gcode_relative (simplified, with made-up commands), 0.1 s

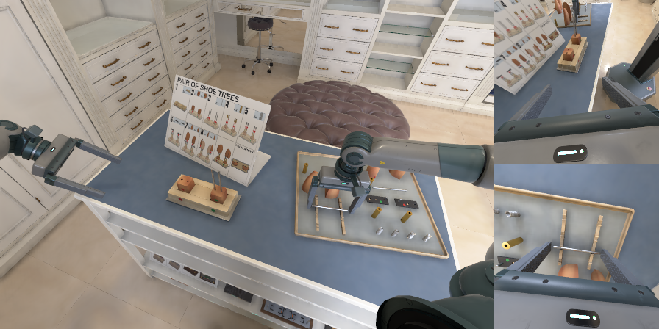R 455 -430 26, 1 0 -100, 48 88 0, 127. L 721 219 134, -24 -75 -62, -95 30 0, 128. Base. Head -19 46. Camera 132 -28 680, 65 -23 -72, -33 -95 0

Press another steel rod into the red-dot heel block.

G4 P0
